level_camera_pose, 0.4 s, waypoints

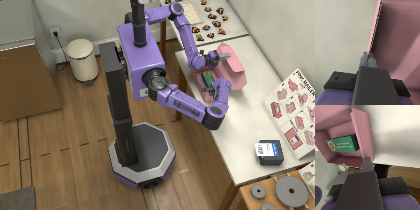R 319 1538 1171, -12 90 41, 25 43 -87, 0. L 416 1414 1368, 96 5 29, -5 100 -1, 7. Base. Camera 1626, 0 82 58, 100 1 0
R580885543488590541525543413000 L604853592596505529495600499007 B500500500

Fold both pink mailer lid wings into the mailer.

R580886543488591540525542413000 L605856593596494528505600503001
